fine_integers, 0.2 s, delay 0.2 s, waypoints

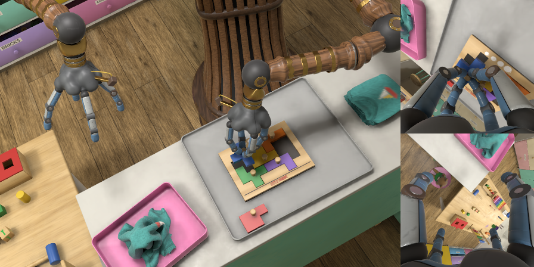R 610 -515 1098, 36 -19 -91, 33 -89 31, 195, tips 0 -110 179, 109 0 179, 0 109 179, -109 0 179. L 691 -63 896, 33 -23 -91, -94 -20 -29, 12, tips 0 17 177, 15 0 178, 0 -15 178, -17 0 177. Camera 1368 -42 2202, -50 -10 -86, 7 98 -16
60950,-51538,109782,27833,5700,4685,19540,0,-10964,17891,10940,1,17898,2,10946,17896,-10940,2,17898,69077,-6280,89570,-23221,19579,-6400,1167,0,1661,17749,1504,36,17832,-27,-1466,17829,-1698,-13,17702

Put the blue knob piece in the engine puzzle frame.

60936,-51538,109810,27866,5810,4788,19540,0,-10955,17894,10935,2,17900,2,10935,17900,-10935,3,17900,68965,-6693,88042,-23226,19578,-6631,0,0,745,17242,171,36,17104,164,-45,17017,-670,-13,17107
